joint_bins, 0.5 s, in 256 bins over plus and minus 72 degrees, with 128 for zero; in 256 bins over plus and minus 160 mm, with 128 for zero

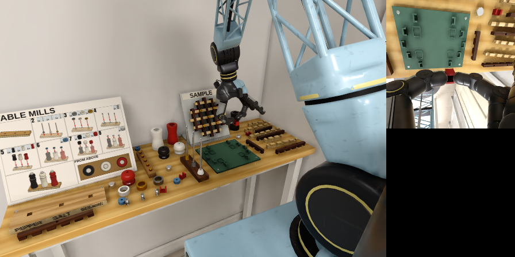R joints -11 26 -24 113 -3 42 77, 631 -155 170, -3 -22 -98, 8 -97 21, 9, tips 0 -18 157, 30 113 166, 0 15 160, -30 114 166. Torso joints 524. Base. Camera -73 313 547, 83 -34 -44, -38 -93 -1

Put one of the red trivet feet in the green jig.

138 144 133 131 132 109 124 0 128 128 128 128 128 128 128 128 128 128 128 128 127 128 128 128
